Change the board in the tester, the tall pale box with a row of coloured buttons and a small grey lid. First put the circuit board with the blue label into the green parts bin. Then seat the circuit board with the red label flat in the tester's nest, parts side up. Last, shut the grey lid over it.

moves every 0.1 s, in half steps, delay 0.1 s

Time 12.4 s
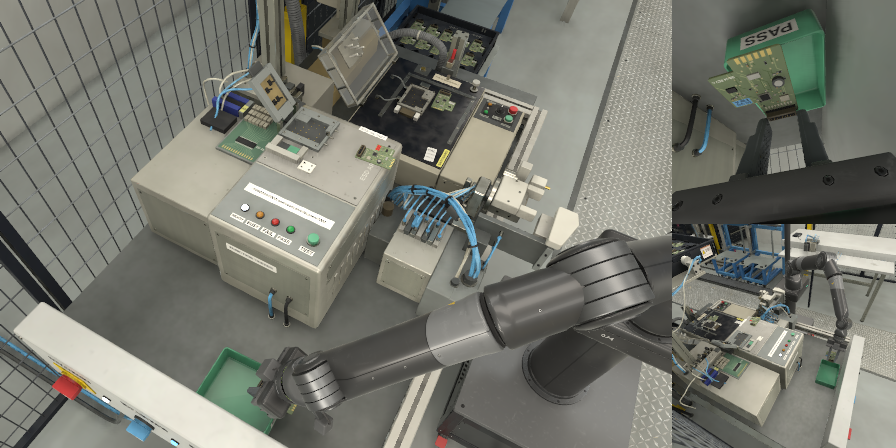C554 R477734326452584525454500411031e593633326

R478514510
R459528520
R445540528
R446560526
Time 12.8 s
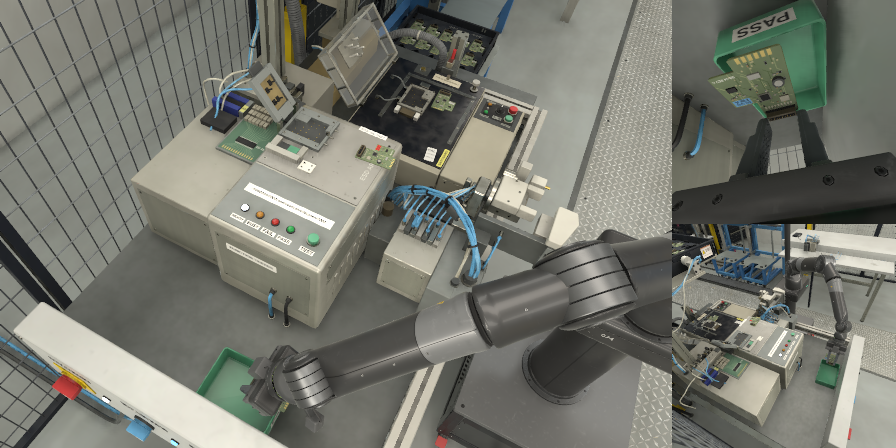C554 R471738329452584525453500412031e587643330

R454576520
R475580511
R494572503
R503552499
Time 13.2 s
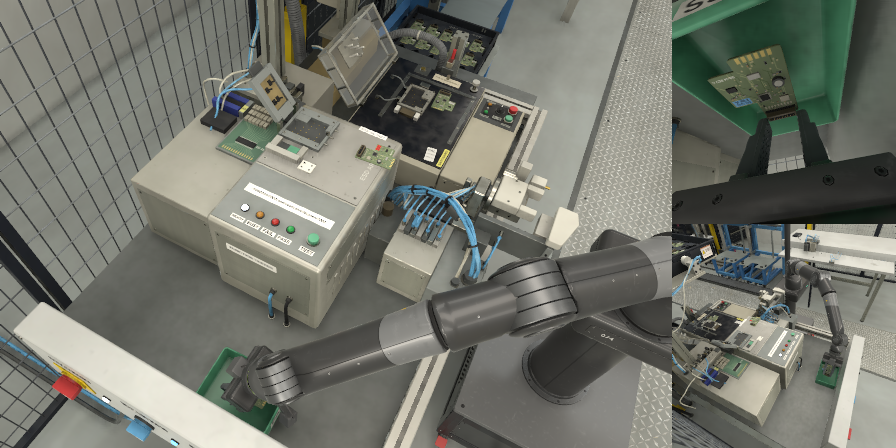C554 R462753333452584525453500412031e581660333

R504532500502500501511
R503512499
hold
hold
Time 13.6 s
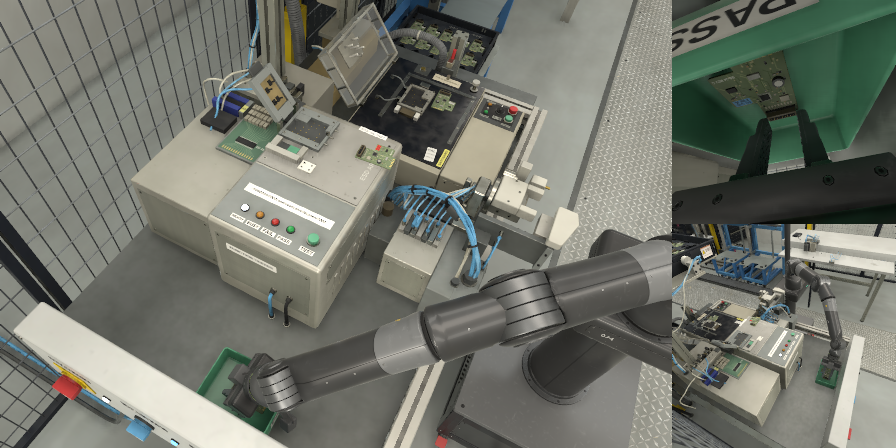C554 R462759333452584526453500412035e581664333

hold
hold
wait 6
R502486501
R502466501
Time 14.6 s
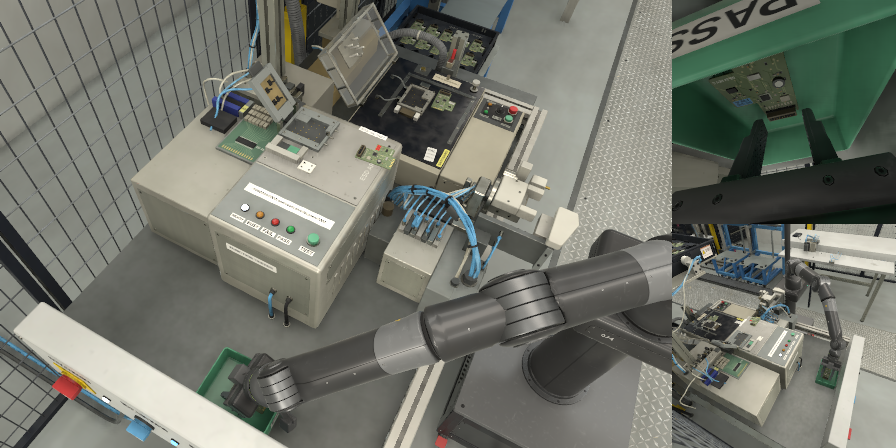C554 R462759333452584526453500412042e581663333

R503440499
R505416499
R508400498
R509392496
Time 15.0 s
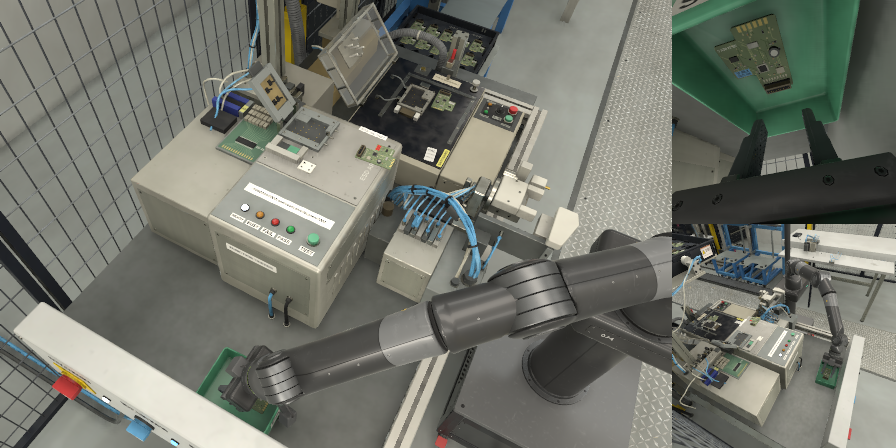C554 R462744333452584526453500412042e584650333

R511388497500498500500
R513388501e514442524
R519390506e516442528
R524394514
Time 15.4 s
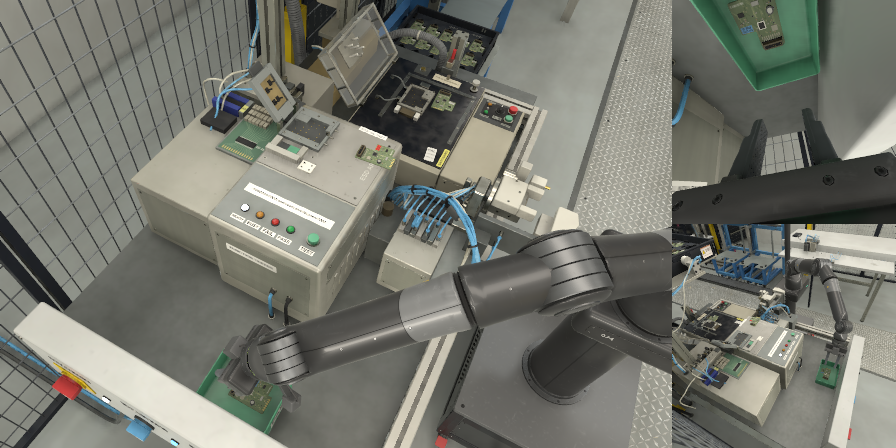C554 R464720333451584525454500411042e589633335

R532396525502500501500
R537402535
R544412548500498500500
R550424561500498500500
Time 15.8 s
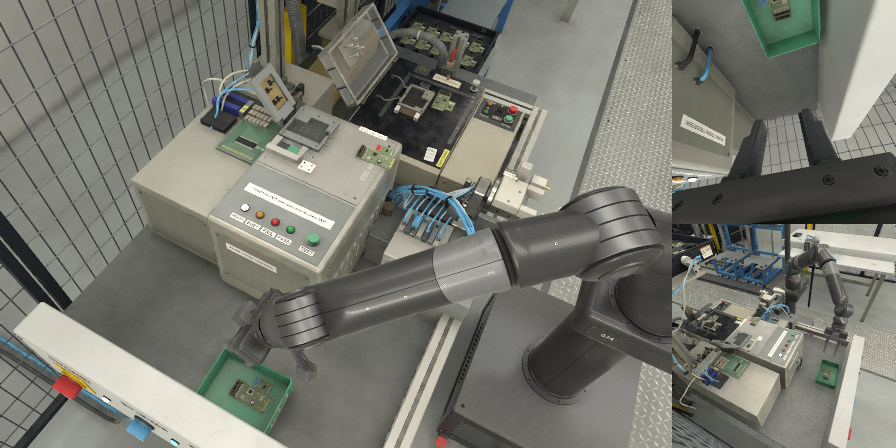C554 R471698339450583525455500411042e599616340

R557436570
R561450579
R563466587500498500500
R564478590
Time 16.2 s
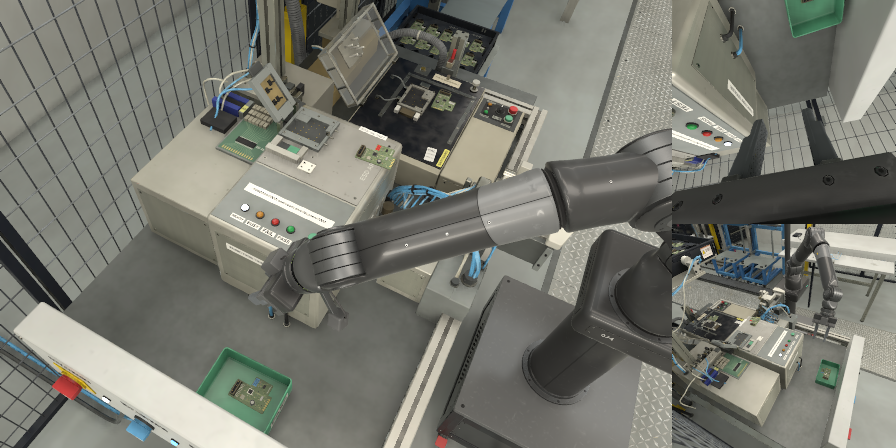C554 R483685355450583525456500410042e611600349

R564486590
R564494590502500501500
R565500592e528474555
R565502592500498500500e526478559
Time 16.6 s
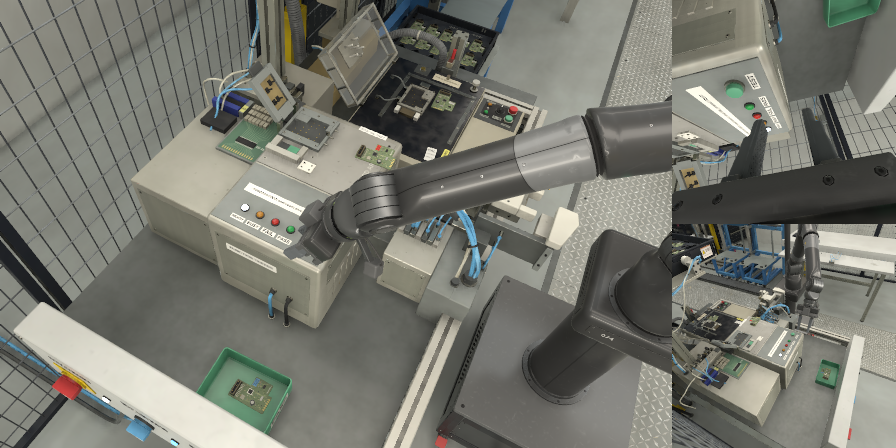C554 R496682376449582525457500410042e622590359

R565502592
R563502591
R565502592
R565502592500498500500
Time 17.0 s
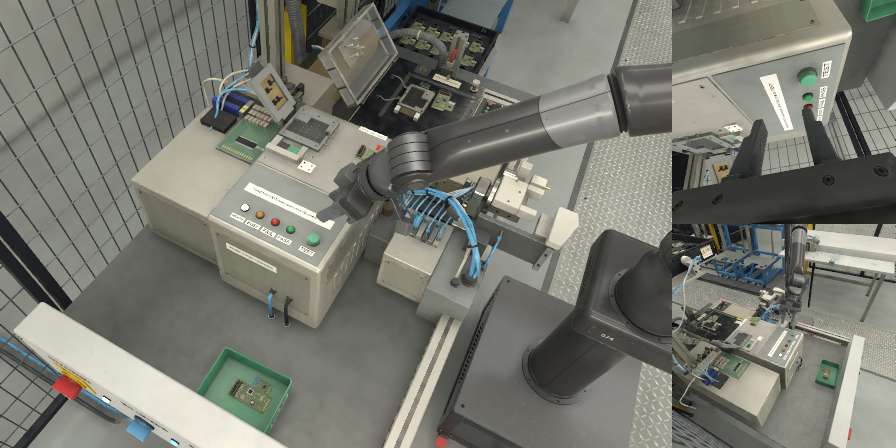C554 R509683396448582524458500409042e631585368

R563502591
R563502591
R564502590500498500500
R563502591
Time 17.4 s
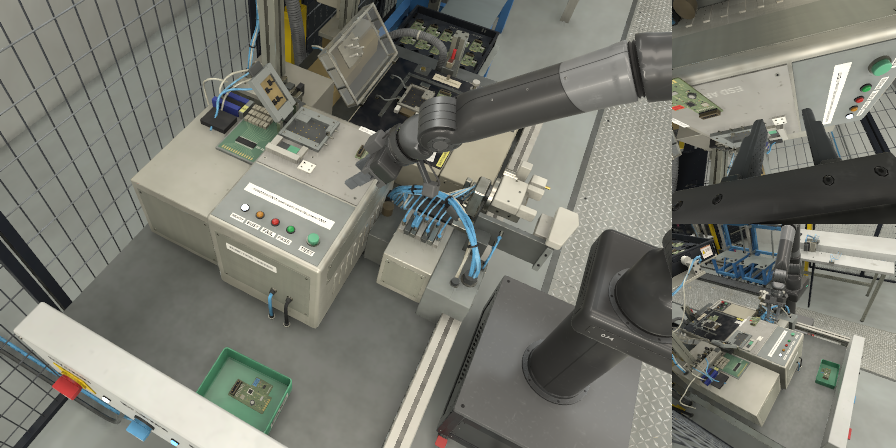C554 R522683417448582523459500409042e639581378

R559502587
R554504575
R540502555
R526500536
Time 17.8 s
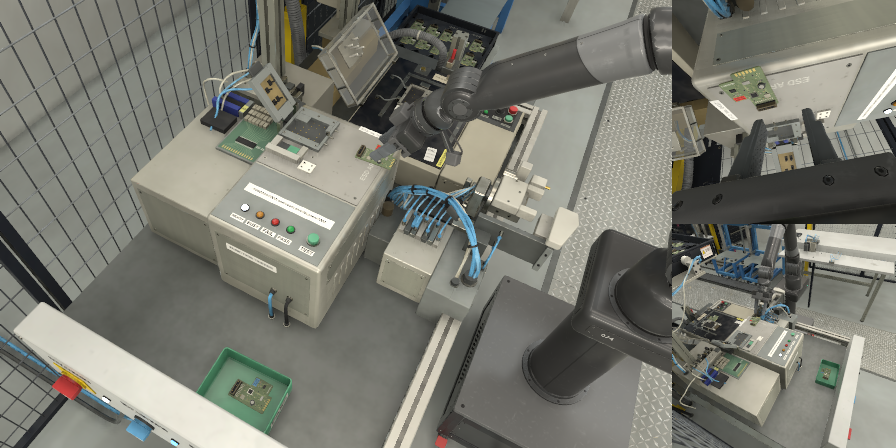C554 R534683435448582523459500409042e646580386

R512500516
hold
hold
hold
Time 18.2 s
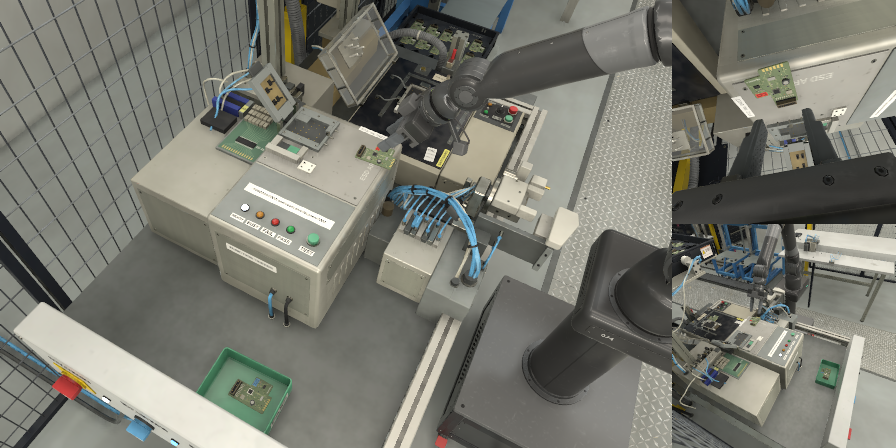C554 R536683438448582523459500409042e646580387

hold
hold
R504502498
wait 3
R492506502502498501500
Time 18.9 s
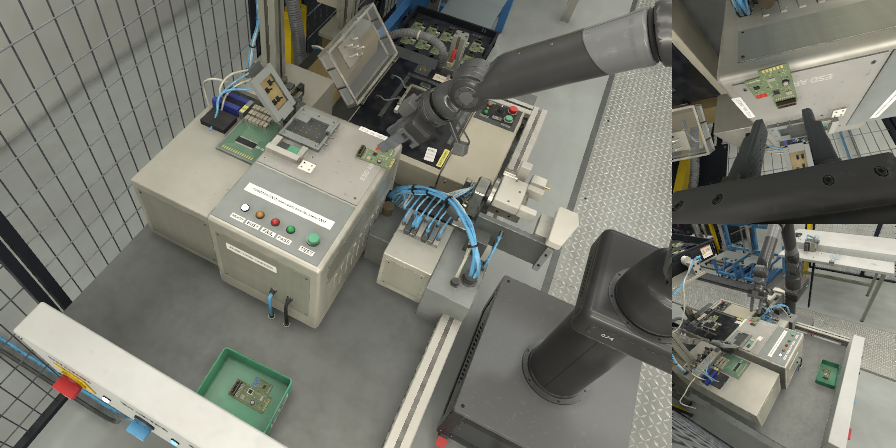C554 R536683438448582523459500409042e647580387

R482512508
R467522513e450528538
R455530518e440536544
R456538521e436538539
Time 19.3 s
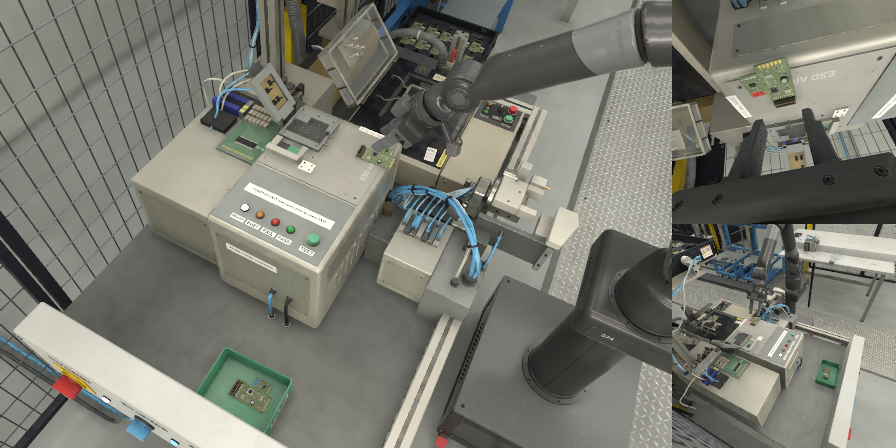C554 R530687440448582523460501408042e640584392

R464540514500498500500e440538532
R479534509e454530524
R491524504e467522518
R499512502e477516512
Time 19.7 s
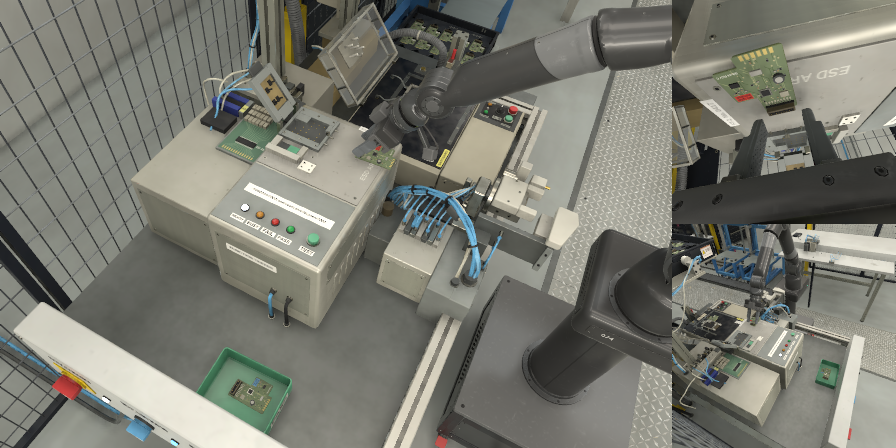C554 R523694443448582523461500408042e633588395

hold
hold
R501500498499500502485
hold
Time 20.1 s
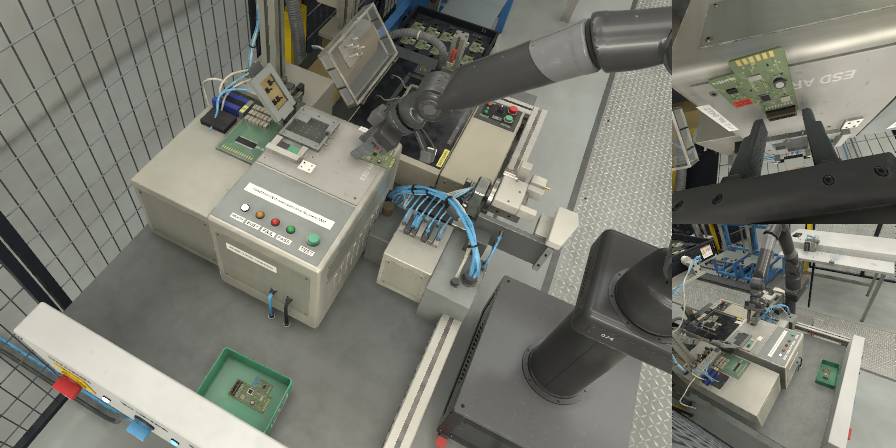C554 R523695443447582523461500408042e633588396

R503502499500500500500
hold
hold
hold
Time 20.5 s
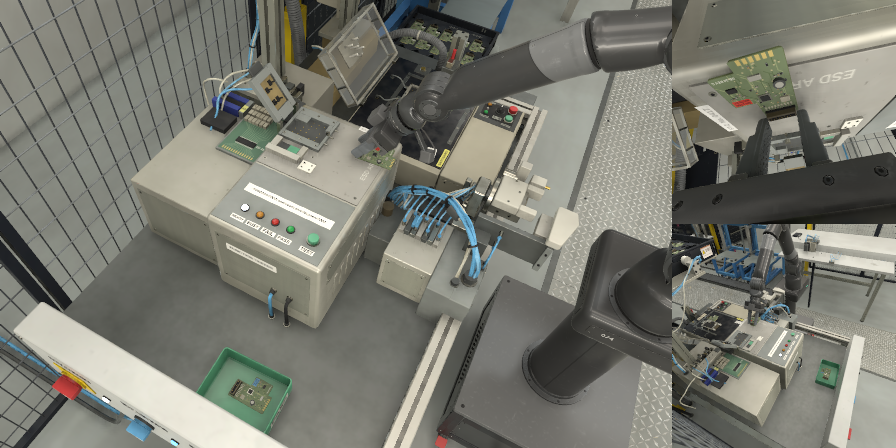C554 R523695443447582523461500408031e633588396

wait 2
R503486499
R499472502
R481458510500502500500
R459456520500504500500
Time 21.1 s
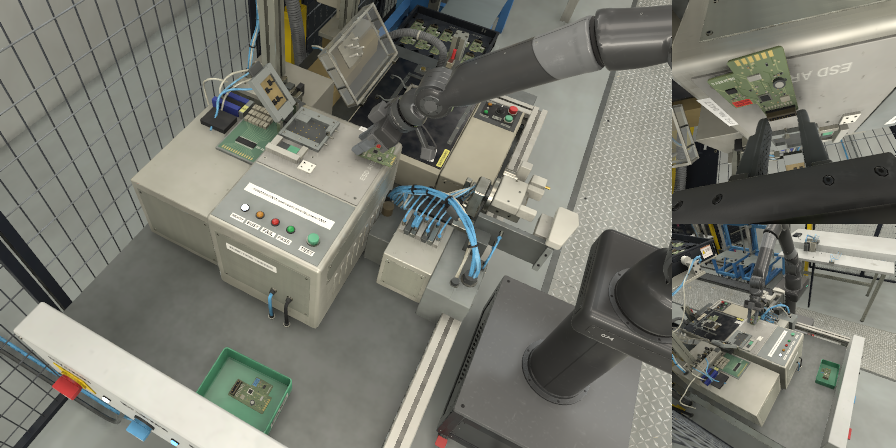C554 R523691444447582523461500408031e633588395

R434470531500504500500
R414490538500506500500
R406502543502506501500
R406502543502506501500
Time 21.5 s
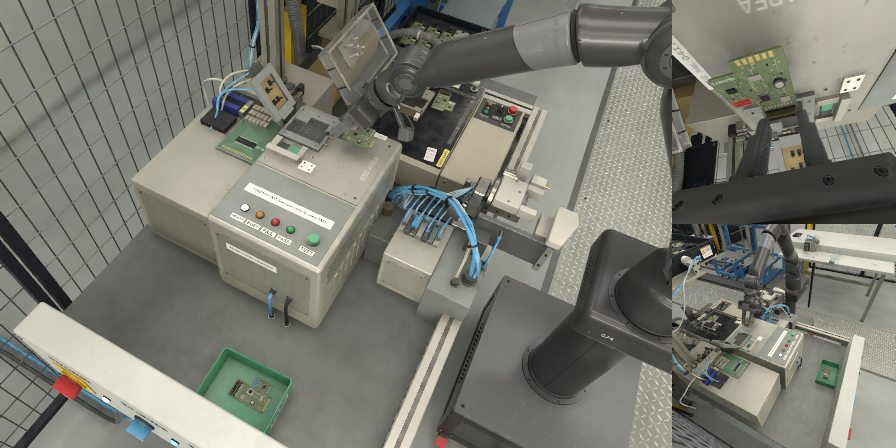C554 R506686451449582524457500410031e621596398

R414510541501506503500
R427516534
R448518526
R469516514502502501500
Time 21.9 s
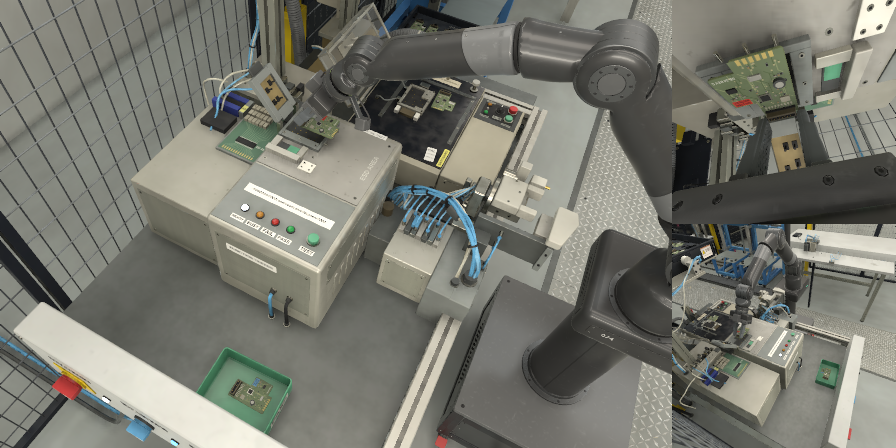C554 R489688460449582526454500411031e608610403

R488510505
R497502501
hold
hold
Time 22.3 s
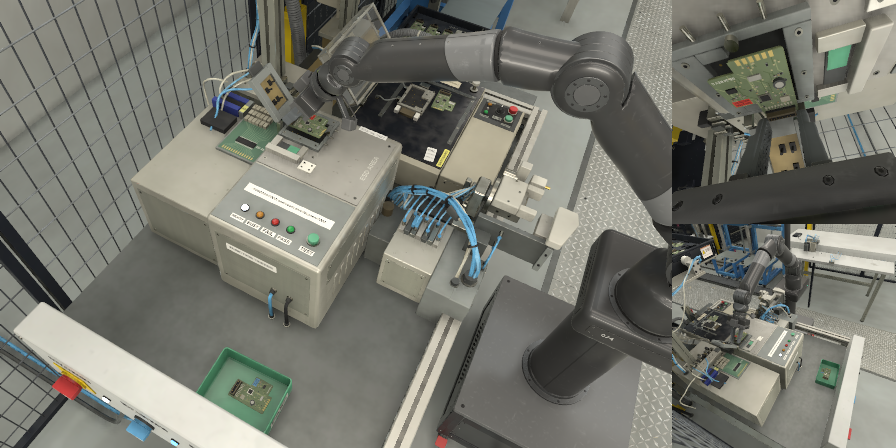C554 R486690461449582527453500412031e606612403

R504508498500498500500
R504514498
R503516499
R503516499
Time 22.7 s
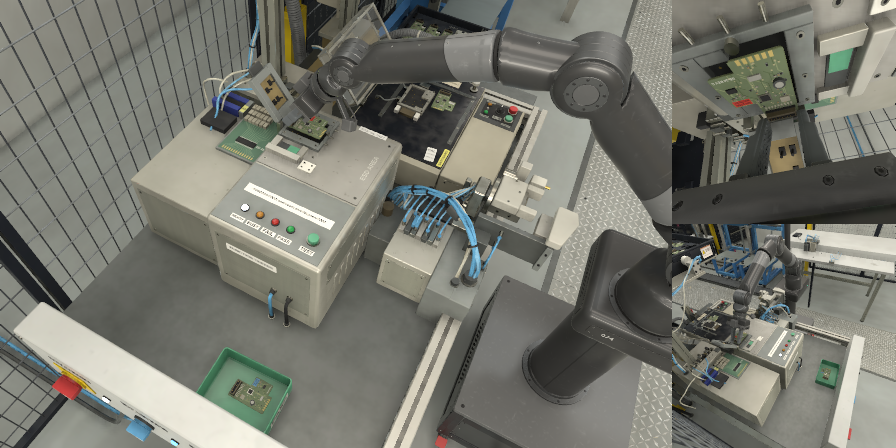C554 R486692461449582526454500411031e606613404

R504516498
R504512498
R503506499
hold
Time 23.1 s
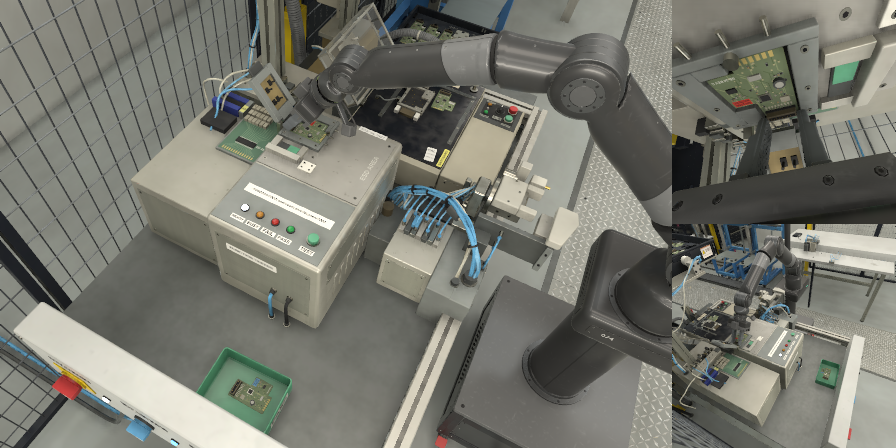C554 R486695461449582526454500411031e605613404

hold
R503500499500500500511
hold
hold
hold
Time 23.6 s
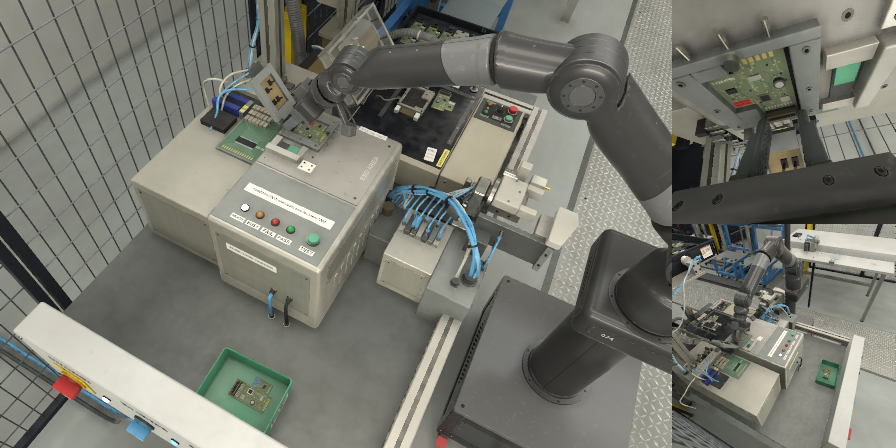C554 R486695461449582526454500411035e605613404

hold
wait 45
R503494499501500503540
R503482499501500505540
R500462500504500509540
